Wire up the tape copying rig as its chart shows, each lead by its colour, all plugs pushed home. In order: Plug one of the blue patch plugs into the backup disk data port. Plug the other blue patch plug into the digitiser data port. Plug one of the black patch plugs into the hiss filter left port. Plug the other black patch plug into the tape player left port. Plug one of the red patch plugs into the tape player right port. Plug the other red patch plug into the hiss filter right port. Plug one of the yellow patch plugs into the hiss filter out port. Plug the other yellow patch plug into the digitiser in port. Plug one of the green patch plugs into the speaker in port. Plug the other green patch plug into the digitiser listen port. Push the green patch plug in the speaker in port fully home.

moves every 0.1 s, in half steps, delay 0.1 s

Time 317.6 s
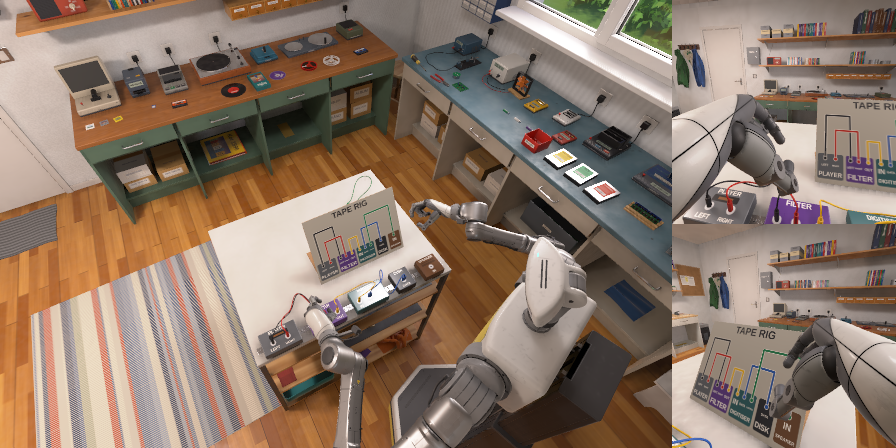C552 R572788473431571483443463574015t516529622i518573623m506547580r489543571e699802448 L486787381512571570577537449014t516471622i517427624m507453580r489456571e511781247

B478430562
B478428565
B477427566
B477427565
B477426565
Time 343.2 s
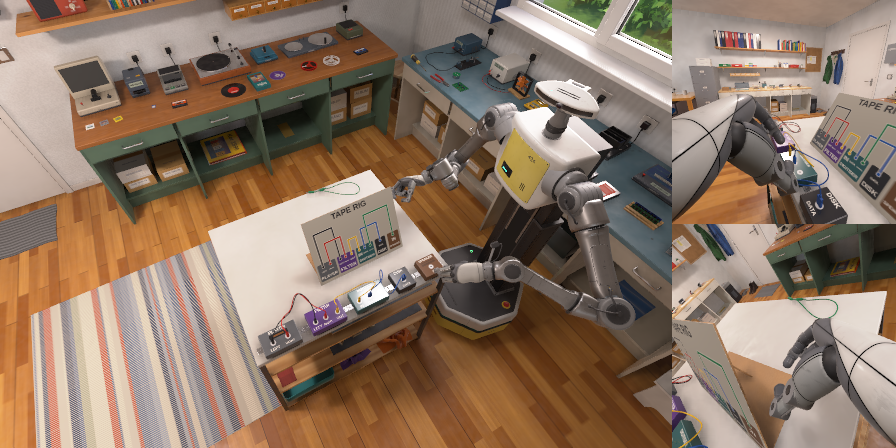C552 R562809522454550427426523563014t516529622i518573623m507547580r489543571e647828600 L588788418445571545583537542014t516471622i517427624m507453580r489456571e717781373

R465458573526456522500e464406645
R463458573527458524500e473392641
R463458573525458525500
R463458573525458525500
R463458573523458527500
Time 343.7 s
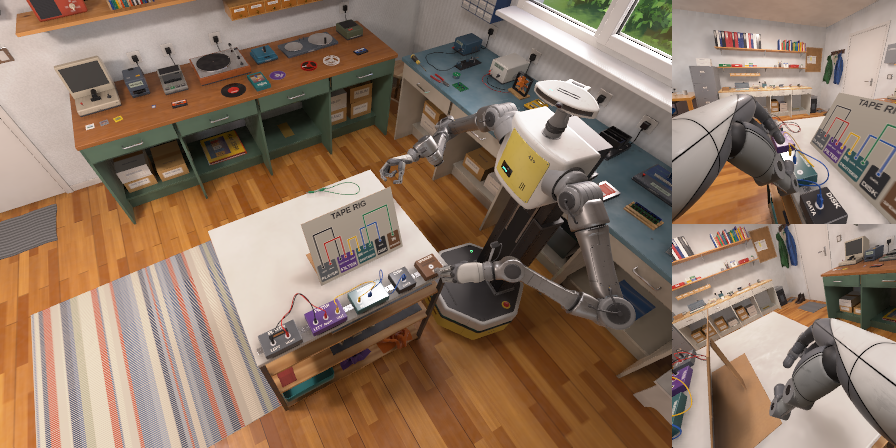C552 R553799540472561426405494531014t516529622i518573623m507547580r489543571e638803636 L588788418445571545583537542014t516471622i517427624m507453580r489456571e717781373

R463458573522460530500
R463458575522460532500e504360575
R468460568519466528500e500370556
R474468554514472523500
R484478535508482516500
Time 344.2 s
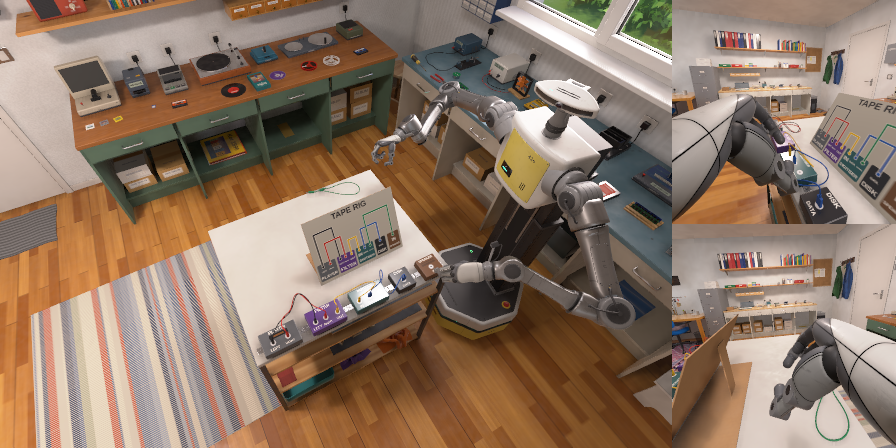C552 R544788559481570431406466491014t516529622i518573623m507547580r489543571e638763660 L588788418445571545583537542014t516471622i517427624m507453580r489456571e717781373

R494490518
R499496504500498502500
hold
hold
B501497501
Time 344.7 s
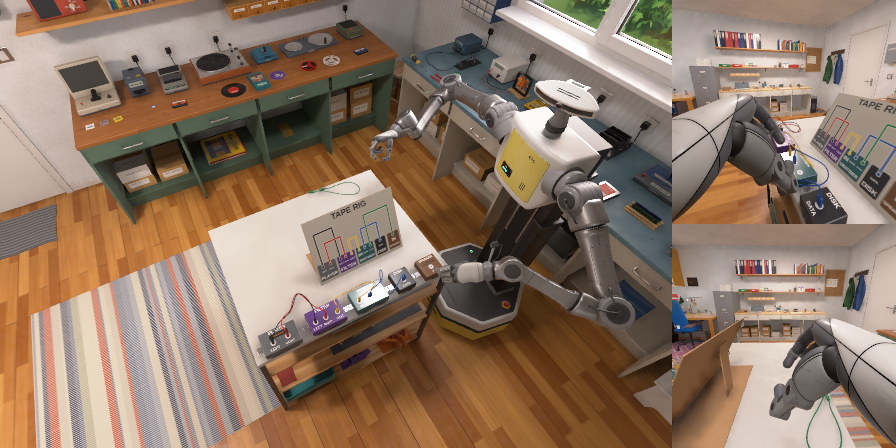C552 R542787561481571432408463487014t516529622i518573623m507547580r489543571e638759661 L588787418445571545583537542014t516471622i517427624m507453580r489456571e717781373

B502488503
B505475506
R500502508 B508462509
B511450512
B512442514
